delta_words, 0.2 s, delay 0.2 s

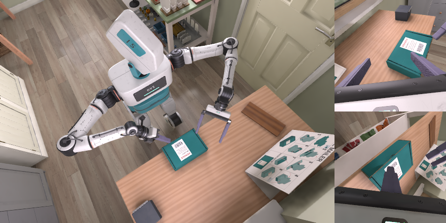R -91 1052 276, 68 73 -7, 73 -68 -6, 0. L 145 1008 287, -33 62 -71, -91 0 42, 128. Base. Camera 1954, -8 91 40, 100 9 0

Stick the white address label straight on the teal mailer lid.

R right 25 down 63 away 39 tipaway 1 ccw 6 tipleft 2 L left 19 down 9 near 27 cw 1 close 40
